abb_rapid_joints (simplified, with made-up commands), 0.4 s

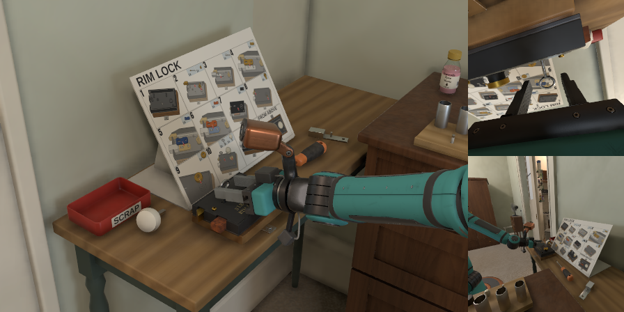R joints 0 -8 129 113 32 -123, 704 108 88, 83 49 -26, -50 87 5, 52. Base. Camera -200 497 725, 79 -35 -50, -40 -92 1
MoveAbsJ [0.1,-7.8,129.2,113.2,32.4,-122.7], v10, fine, tool0;
g_MoveTo 52.3;
Set_base [0.0,0.0,0.0];

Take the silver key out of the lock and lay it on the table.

MoveAbsJ [-0.4,-7.1,128.8,114.6,32.2,-124.1], v20, fine, tool0;
Set_base [0.0,-0.2,0.0];
